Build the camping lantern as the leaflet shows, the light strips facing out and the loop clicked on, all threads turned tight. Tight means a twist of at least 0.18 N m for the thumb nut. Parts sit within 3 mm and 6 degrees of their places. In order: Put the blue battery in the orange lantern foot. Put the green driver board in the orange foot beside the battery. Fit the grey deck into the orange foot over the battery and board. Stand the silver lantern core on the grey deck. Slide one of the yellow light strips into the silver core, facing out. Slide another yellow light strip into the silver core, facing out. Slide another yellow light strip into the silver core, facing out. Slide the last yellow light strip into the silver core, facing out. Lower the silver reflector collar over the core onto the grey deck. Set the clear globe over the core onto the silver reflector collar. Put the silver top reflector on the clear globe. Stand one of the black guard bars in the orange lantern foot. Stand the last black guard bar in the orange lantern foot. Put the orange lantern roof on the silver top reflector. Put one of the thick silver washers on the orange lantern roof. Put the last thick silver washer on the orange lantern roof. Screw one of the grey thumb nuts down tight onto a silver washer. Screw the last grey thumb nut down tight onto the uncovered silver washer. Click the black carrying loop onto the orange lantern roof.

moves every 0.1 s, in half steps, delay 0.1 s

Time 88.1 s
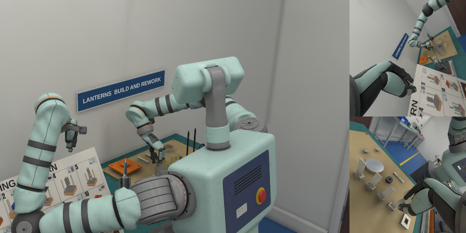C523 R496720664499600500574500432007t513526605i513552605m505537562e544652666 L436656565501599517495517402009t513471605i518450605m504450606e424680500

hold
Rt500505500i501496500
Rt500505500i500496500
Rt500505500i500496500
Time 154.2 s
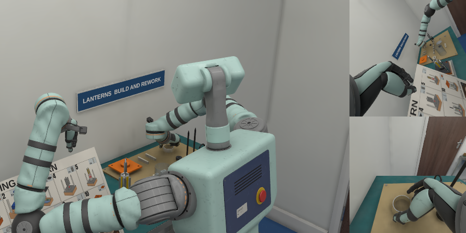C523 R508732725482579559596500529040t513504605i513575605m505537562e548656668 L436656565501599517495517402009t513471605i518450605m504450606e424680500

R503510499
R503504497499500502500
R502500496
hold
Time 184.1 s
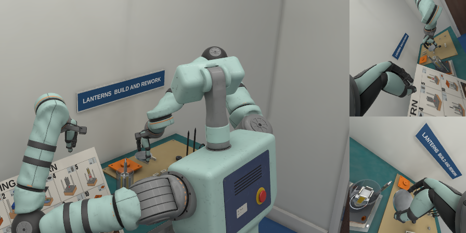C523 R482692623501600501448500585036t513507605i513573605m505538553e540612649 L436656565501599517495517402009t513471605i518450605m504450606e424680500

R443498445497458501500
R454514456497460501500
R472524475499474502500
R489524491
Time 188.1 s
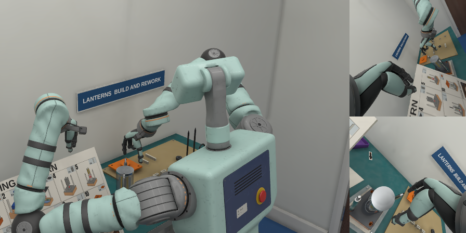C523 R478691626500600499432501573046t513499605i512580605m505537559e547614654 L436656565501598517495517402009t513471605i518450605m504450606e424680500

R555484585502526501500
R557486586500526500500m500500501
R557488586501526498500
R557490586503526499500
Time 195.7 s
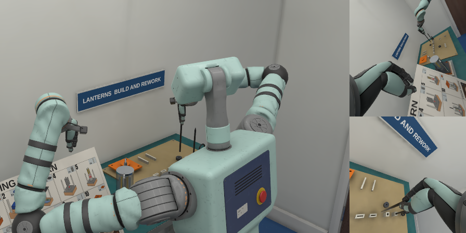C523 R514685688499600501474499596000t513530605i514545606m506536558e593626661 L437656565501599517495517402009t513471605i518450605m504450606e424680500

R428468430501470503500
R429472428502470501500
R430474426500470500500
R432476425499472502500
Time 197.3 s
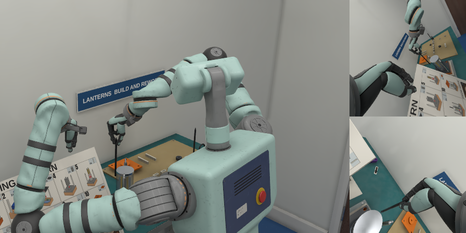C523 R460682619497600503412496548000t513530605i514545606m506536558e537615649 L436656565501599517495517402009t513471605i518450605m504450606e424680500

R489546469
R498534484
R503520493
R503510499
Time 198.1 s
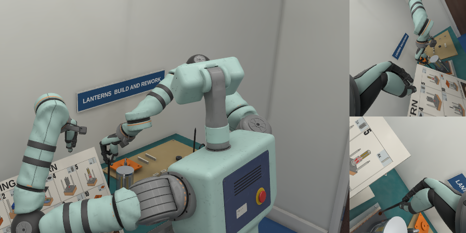C523 R457693613496600502412495547000t513530605i514545606m506536558e530619648 L436656565501598517495517402009t513471605i518450605m504450606e424680500

hold
hold
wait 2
R504498500
R506498502
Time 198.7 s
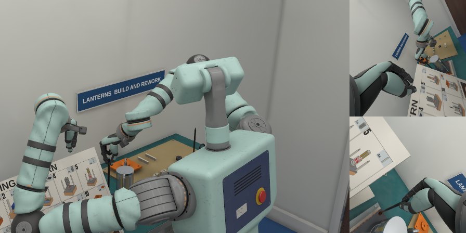C523 R457693613496600502412495547000t513530605i514545606m506536558e530619648 L436656565501598517495517402009t513471605i518450605m504450606e424680500

hold
hold
hold
R502498501497498497500
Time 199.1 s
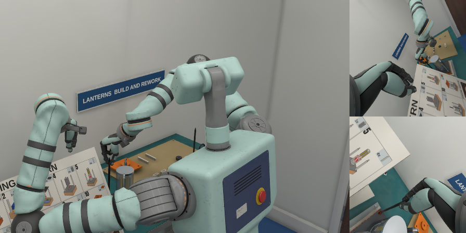C523 R457693613496600502412495547000t513530605i514545606m506536558e530619648 L436656565501598517495517402009t513471605i518450605m504450606e424680500

R501500503493498495500
R503502503
R503502503
R502500501
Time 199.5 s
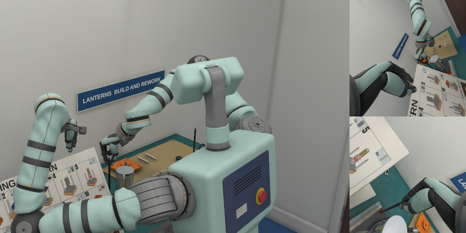C523 R457694614498600499411499546000t513530605i514545606m506536558e530620649 L436656565501599517495517402009t513471605i518450605m504450606e424680500

hold
R503498499
hold
hold
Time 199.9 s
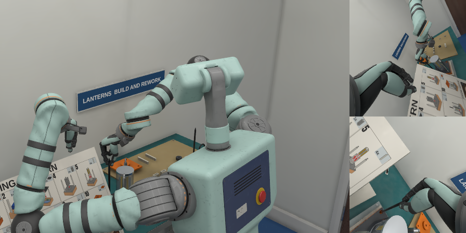C523 R457694614498600499411499546000t513530605i514545606m506536558e530620649 L436656565501598517495517402009t513471605i518450605m504450606e424680500

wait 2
R503498499
R503500497
R503502497
R503504499
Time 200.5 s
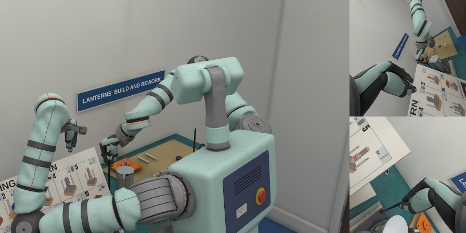C523 R457695613498600500411499546000t513530605i514545606m506536558e530621649 L436656565501598517495517402009t513471605i518450605m504450606e424680500

hold
hold
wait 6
R503498499
R503502499
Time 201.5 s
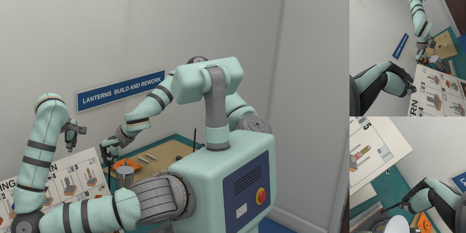C523 R457696613498600500411499546000t513530605i514545606m506536558e530621649 L436656565501598517495517402009t513471605i518450605m504450606e424680500

hold
R502502501
hold
R504500500
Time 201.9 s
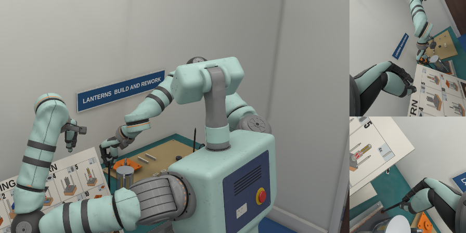C523 R457697613498600499411499546000t513530604i514545606m506536558e529622649 L436656565501598517495517402009t513471605i518450605m504450606e424680500

hold
R502500501
hold
hold
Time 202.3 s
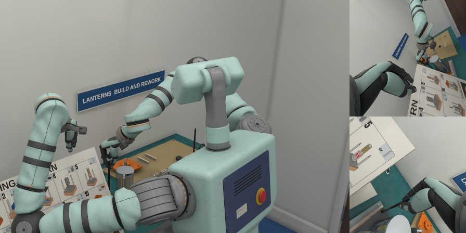C523 R457697613498600499411499546000t513530604i514545606m506536558e529622649 L436656565501598517495517402009t513471605i518450605m504450606e424680500

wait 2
R504496502
R504492502
R503490499
R503490499
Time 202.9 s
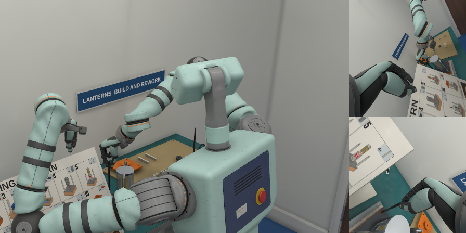C523 R457696613498600499411499546000t513530605i514545606m506536558e530621649 L436657565501599517495517402009t513471605i518450605m504450606e424680500

hold
hold
hold
hold
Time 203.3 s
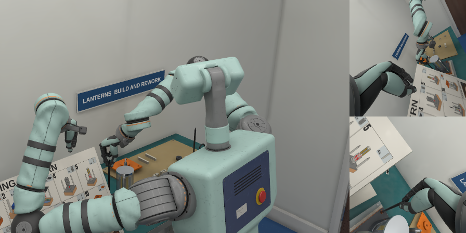C523 R457695613498600499411499546000t513530605i514545606m506536558e530621649 L436656565501598517495517402009t513471605i518450605m504450606e424680500

hold
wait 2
R503498499
R503500499
hold
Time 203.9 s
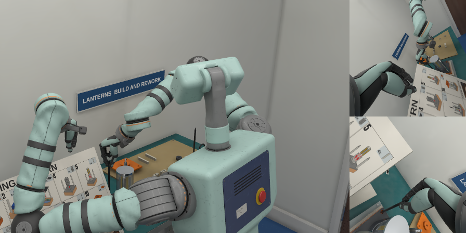C523 R457695613498600500411499546000t513530605i514545606m506536558e530621649 L436656565501598517495517402009t513471605i518450605m504450606e424680500

hold
hold
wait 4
R504498502
R504500502
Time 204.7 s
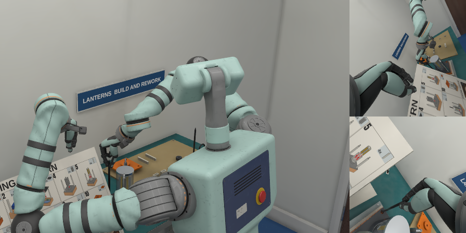C523 R457696613498600500411499546000t513530605i514545606m506536558e530621649 L436656565501598517495517402009t513471605i518450605m504450606e424680500

R502502501
R503502499
R503502499
hold
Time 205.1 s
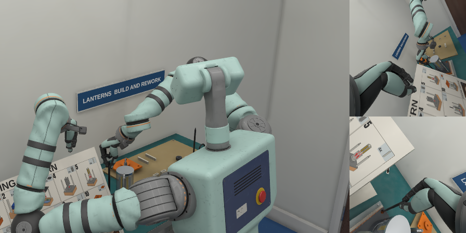C523 R457697613498600499411499546000t513530605i514545606m506536558e529622649 L436656565501598517495517402009t513471605i518450605m504450606e424680500

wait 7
R504498502
R504502502
R504510500
R503518499
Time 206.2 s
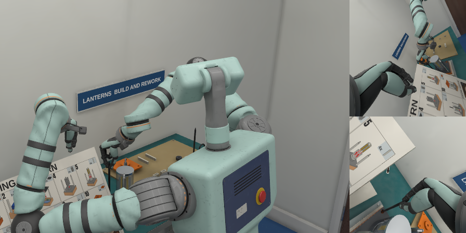C523 R457698613498600499411499546000t513530605i514545606m506536558e529623649 L436656565501598517495517402009t513471605i518450605m504450606e424680500

R502520501
R502518501
R503512499
R503508499
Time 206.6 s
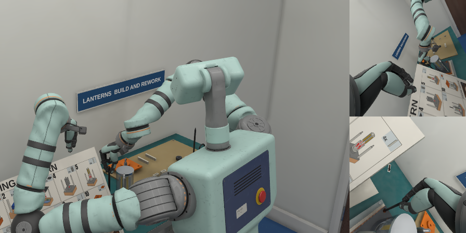C523 R457702613498600499411499546000t513530605i514545606m506536558e527625649 L436656565501599517495517402009t513471605i518450605m504450606e424680500

hold
hold
hold
R504498502500502500500t500503499i500498499
Rt500501500i500499500
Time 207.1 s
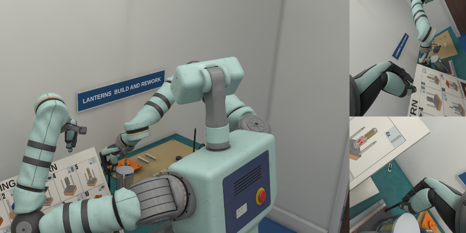C523 R457703613498600500411499546000t513530605i514545606m506536558e527625649 L436656565501598517495517402009t513471605i518450605m504450606e424680500

R503496499t500499500i500501500
R503494499t500498500i500501500
R503482499t500497500i500502500
R504468500t500497500i499503500
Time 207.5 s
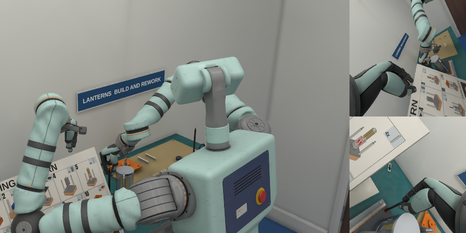C523 R457703613498600500412499547001t513528605i514547606m506536558e527625649 L436657565501598517495517402009t513471605i518450605m504450606e424680500

R506460502t500494500i499508500m500500502
R511458509500502500500t500497500
R527464529500518500500m500499503
R544472550500538500500m500500502
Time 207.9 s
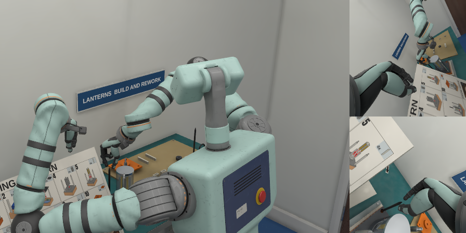C523 R459695615498600500413499549009t512523605i513553606m506536560e532620650 L436656565501598517495517402009t513471605i518450605m504450606e424680500

R556476566500546500500m500500502
R564480574500548500500
R567484577501546498500
R568488580501546498500
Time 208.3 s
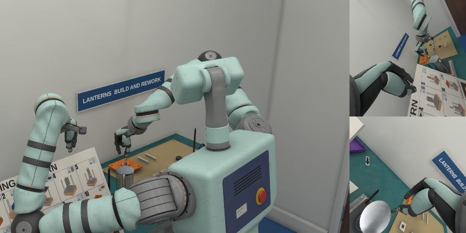C523 R471690630498600500434499575010t513523605i513555606m506536562e544616654 L436656565501598517495517402009t513471605i518450605m504450606e424680500

R568490580501546498500
R568490580501544498500
R568492580501544498500
R569492578501544498500
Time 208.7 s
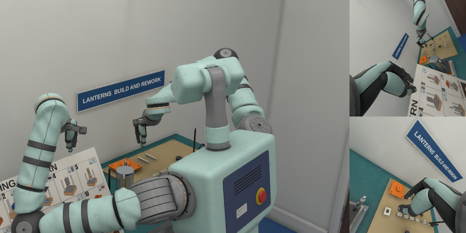C523 R485688647498600500463500593010t513523605i513555606m506536562e558615658 L436656565501598517495517402009t513471605i518450605m504450606e424680500

R568494580501542498500
R568496580501542498500
R568496580503544499500
R568496580503544499500
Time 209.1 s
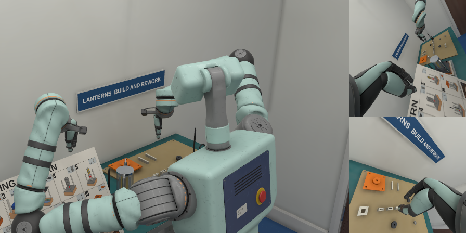C523 R500688665499600500494500600010t513523605i513555606m506536562e571617660 L436656565501598517495517402009t513471605i518450605m504450606e424680500

R568496580501542498500e540506502
R568498580501542498500
R568500580501544498500
R568502580501546498500
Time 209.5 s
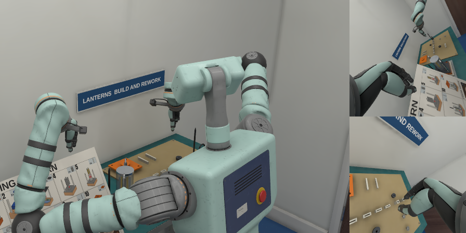C523 R514688682499600500526501596010t513523605i513555606m506536562e580619661 L436656565501598517495517402009t513471605i518450605m504450606e424680500

R568502580503546499500
R567506577503546499500e516524509
R561510570501544498500e507524509
R551514559501536498500
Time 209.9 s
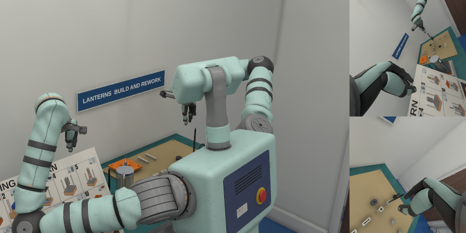C523 R528689699499600500558501582010t513523605i513555606m506536562e585624662 L436656565501599517495517402009t513471605i518450605m504450606e424680500

R531518535503522499500
R514518513
R506514502
R503510499
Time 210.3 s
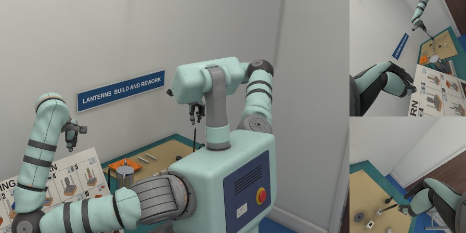C523 R534694706500600500568500573010t513523605i513555606m506536562e585626663 L436656565501599517495517402009t513471605i518450605m504450606e424680500

hold
hold
hold
hold
hold
